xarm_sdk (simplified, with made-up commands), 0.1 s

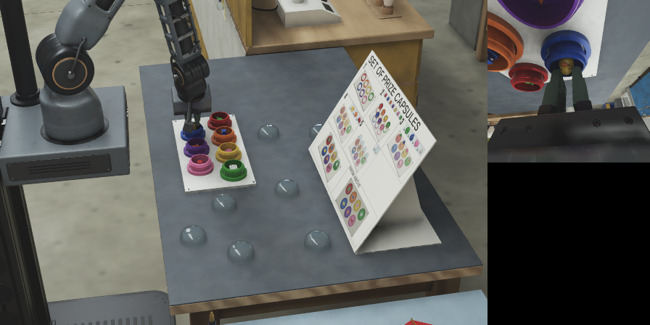R 344 143 48, 0 38 -93, -100 -2 -1, 13. Base. Camera 245 -1666 1084, 11 83 -55, 99 -14 -2
arm.set_servo_cartesian([343.9, 142.9, 48.2, -179.7, 22.2, -89.0])
arm.set_gripper_position(114)
base.move(0.0, 0.0, 0.0)

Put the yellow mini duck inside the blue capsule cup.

arm.set_servo_cartesian([343.9, 143.0, 42.1, -179.5, 22.2, -89.0])
arm.set_gripper_position(99)
base.move(0.1, 0.0, 0.0)
